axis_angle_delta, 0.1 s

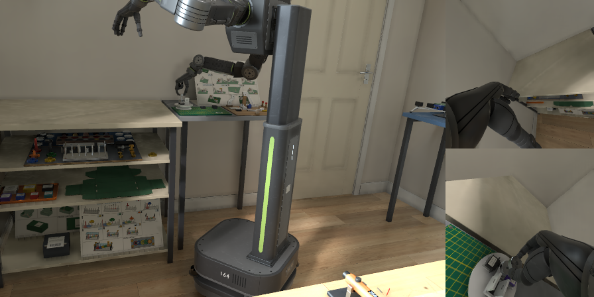R 565 -188 892, 1 0 -100, 76 65 1, 11, tips 13 23 104, 12 56 105, 5 38 52, -9 36 47, -18 35 43. L 380 402 1195, 0 0 -100, -100 0 0, 81, tips 13 10 103, 18 -89 104, 3 -90 105, -11 -90 102, -24 -88 86. Base. Camera -635 1472 1205, 46 -84 -29, -86 -50 6

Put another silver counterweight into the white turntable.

right position: -0.1 0.1 -0.1; rotation: -0.48 -0.85 0.22 2.2; gripper: 0.0; thumb: 0.0 1.2 -0.4; index: 0.2 -1.3 -0.4; middle: 0.0 0.0 0.0; ring: 0.0 -0.1 0.0; little: 0.1 -0.1 0.1
left position: 0.0 0.0 0.0
base: 0.0 0.0 0.0
